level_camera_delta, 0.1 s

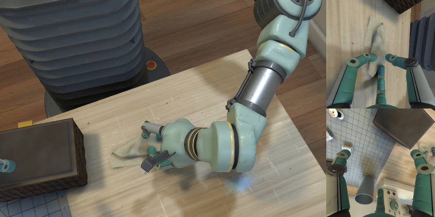R -263 461 55, 0 100 0, 97 0 23, 142, tips 0 -82 147, 71 41 147, -71 41 147. L -35 674 249, -56 77 33, -66 -64 39, 24, tips 0 21 147, 17 -8 146, -18 -8 146. Camera 691, -2 90 44, 100 2 0

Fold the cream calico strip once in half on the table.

R500500500 L500500500500500500502t500500500i501498501m500498501
